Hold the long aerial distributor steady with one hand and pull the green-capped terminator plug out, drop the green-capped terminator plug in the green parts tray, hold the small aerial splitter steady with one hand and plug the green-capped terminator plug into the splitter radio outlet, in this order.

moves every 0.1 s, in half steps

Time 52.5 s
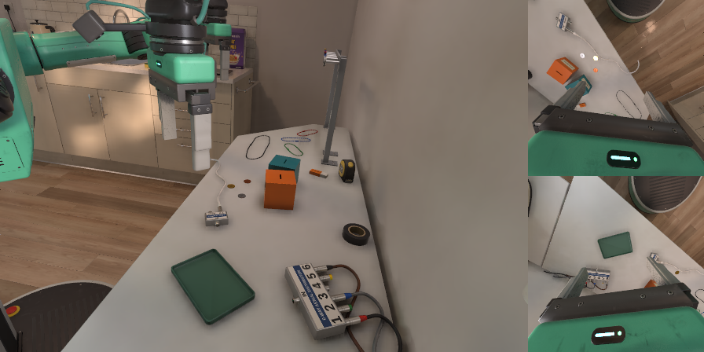C527 R476541345501600500444501583110e417479273 L470534462500600500443500582110e401518512

R496498501500500500497 L496498501500500500495
R506506500500494500500 L499504490496496501500e499498498
R519516500500484500496 L503516476490488501492e501498497
R533526498500474500500 L508526461485480501500e504494494
R542534499500468500497 L512534452482474502493e503488495
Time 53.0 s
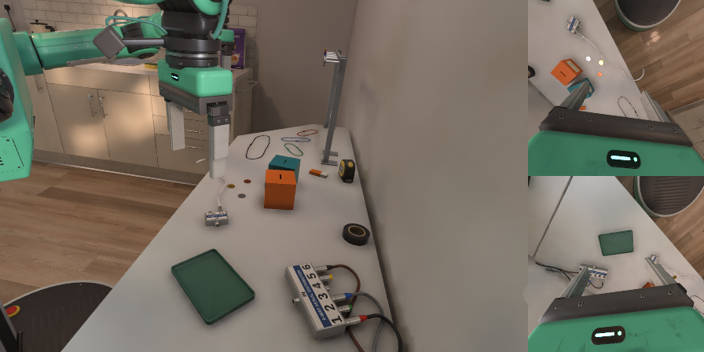C527 R482545345500600500433500574100e421482273 L471539456499600492435506575090e401517512

R546538498500464500500 L512536446478472503500e504504494
R546536500499464498496 L512536446478472503492e511526490
R546536500499464498500 L513538445478472503500e515540487
R546538500499464498496 L513536445478472503492e513540487
R546538498500464500500 L513538445478472503500e511544488
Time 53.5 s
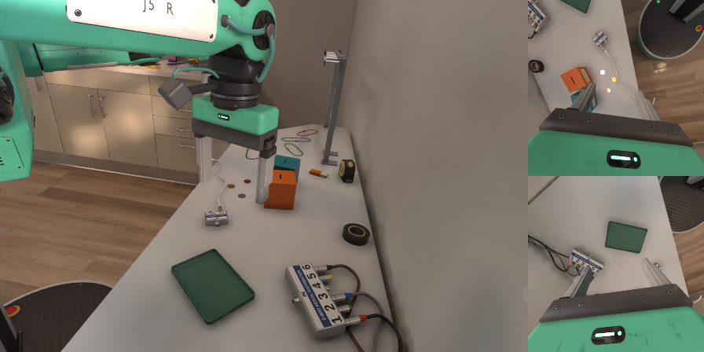C527 R495556344500600500412500547092e434493273 L475549441500596472417516553074e404523510

R546536498500464500496 L513536445478472503493e509546489
R546536500501466497500 L514536447478472503500e509546489
R546536500501466497496 L512534448478472503492e507546489
R546536498500464500500 L512536448477472501500e507546489
R546538498500464500496 L514536447477472501493e505542490
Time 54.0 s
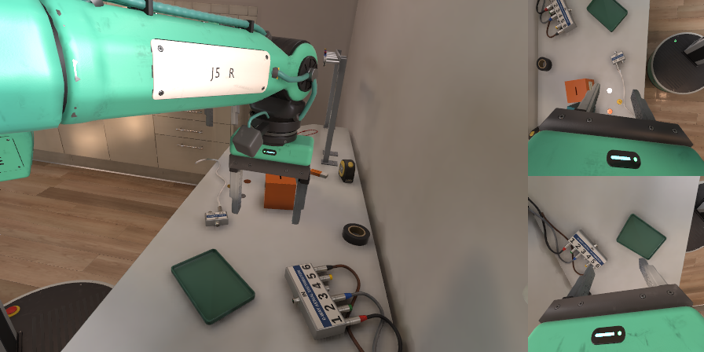C527 R508567344499600500401499515080e445505275 L480560427507589454406521526052e405535508

R546538498499464498500e535528516 L516536446478472503500e508546487
R546536498499464498496e530506522 L516534446480472502492
R544536498499464498500 L514534447480472502500
R540536500501466497500 L515534449478472503492
R538538500501468497500 L517534448477472501500
